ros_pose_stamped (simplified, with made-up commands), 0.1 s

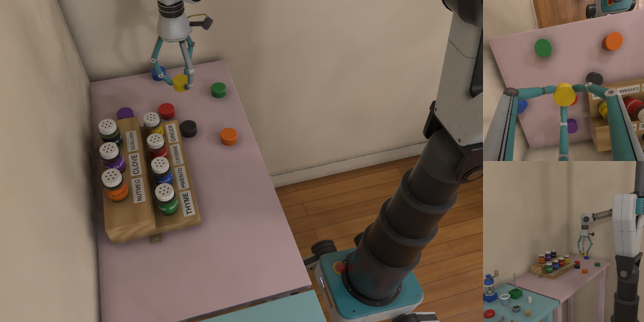R 504 -458 99, 1 2 -100, 61 79 2, 38, tips 0 -23 197, 22 13 198, -23 14 198. Base. Camera 528 386 796, -14 -60 -79, -98 22 0
pose: {position: {x: 0.5043, y: -0.4580, z: 0.0990}, orientation: {x: 0.323, y: 0.946, z: 0.010, w: 0.004}}
gripper: {position: 0.0379}
thumb: {thumb_x: 0.0000, thumb_y: -0.0230, thumb_z: 0.1967}
index: {index_x: 0.0222, index_y: 0.0135, index_z: 0.1984}
middle: {middle_x: -0.0231, middle_y: 0.0143, middle_z: 0.1983}
base: {forward: 0.0000, left: 0.0000, turn_left: 0.000}

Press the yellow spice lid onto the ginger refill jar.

pose: {position: {x: 0.5450, y: -0.4040, z: 0.1214}, orientation: {x: 0.323, y: 0.946, z: 0.020, w: 0.007}}
gripper: {position: 0.0483}
thumb: {thumb_x: 0.0000, thumb_y: 0.0170, thumb_z: 0.1797}
index: {index_x: -0.0329, index_y: -0.0186, index_z: 0.1655}
middle: {middle_x: 0.0328, middle_y: -0.0179, middle_z: 0.1654}
